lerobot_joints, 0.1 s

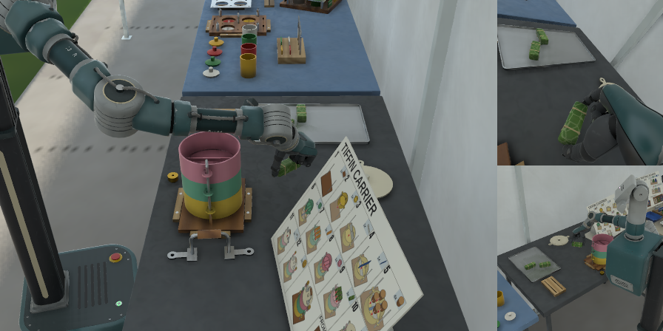R joints 52 53 -54 54 104 -57 -39, 617 -373 74, -11 22 -97, 90 44 -1, 47, tips 16 6 125, 16 92 126, 6 45 63, -10 43 56, -22 42 51. Torso joints 774. Base. Camera 268 -1442 867, 19 80 -58, 97 -24 -1
{"j1.pos": 51.5, "j2.pos": 52.9, "j3.pos": -54.4, "j4.pos": 53.5, "j5.pos": 104.4, "j6.pos": -56.8, "j7.pos": -39.4, "grip.pos": 49, "thumb_x.pos": 15.9, "thumb_y.pos": 5.7, "thumb_z.pos": 124.7, "index_x.pos": 15.5, "index_y.pos": 91.6, "index_z.pos": 126.3, "middle_x.pos": 6.2, "middle_y.pos": 44.8, "middle_z.pos": 62.7, "ring_x.pos": -10.4, "ring_y.pos": 43.2, "ring_z.pos": 56.1, "little_x.pos": -21.9, "little_y.pos": 41.9, "little_z.pos": 50.9, "t1.pos": 774.5, "forward.pos": 0.0, "left.pos": 0.0, "turn_left.pos": 0.0}

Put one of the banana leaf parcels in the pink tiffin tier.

{"j1.pos": 52.2, "j2.pos": 56.6, "j3.pos": -54.7, "j4.pos": 60.4, "j5.pos": 101.9, "j6.pos": -55.3, "j7.pos": -30.9, "grip.pos": 34, "thumb_x.pos": 16.5, "thumb_y.pos": 13.7, "thumb_z.pos": 124.7, "index_x.pos": 15.8, "index_y.pos": 83.8, "index_z.pos": 127.0, "middle_x.pos": 6.2, "middle_y.pos": 44.6, "middle_z.pos": 63.3, "ring_x.pos": -10.2, "ring_y.pos": 43.1, "ring_z.pos": 55.9, "little_x.pos": -21.5, "little_y.pos": 41.9, "little_z.pos": 50.9, "t1.pos": 774.6, "forward.pos": 0.0, "left.pos": 0.0, "turn_left.pos": 0.0}
